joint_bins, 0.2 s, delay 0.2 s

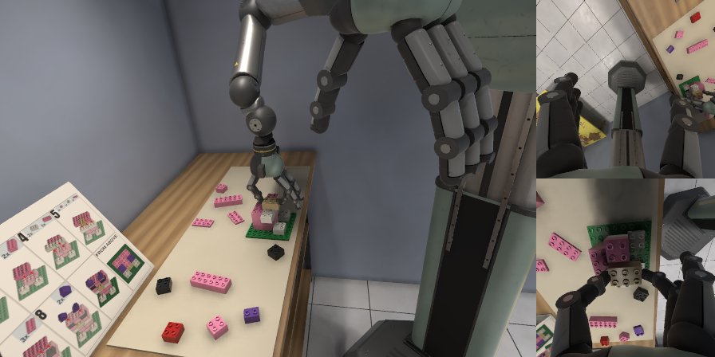R joints 55 88 -99 127 -54 -26 -7, 260 -404 102, -1 -1 -100, -61 79 0, 40, tips 0 -30 144, 23 81 144, 0 28 146, -23 81 144. L joints 132 19 -110 114 -69 34 -86, 440 51 452, 0 0 -100, 0 -100 0, 126, tips 0 76 145, 23 -74 147, 0 -74 147, -23 -74 147. Torso joints 886. Base. Camera 673 204 555, -50 -73 -46, -79 60 -11

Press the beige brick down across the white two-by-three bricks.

127 130 128 127 130 130 125 52 128 128 128 128 128 128 128 128 128 128 128 128 128 128 128 128 128 128 128 255 128 128 128 128 128 128 128 128 128 128 128 128 128 128 128 128
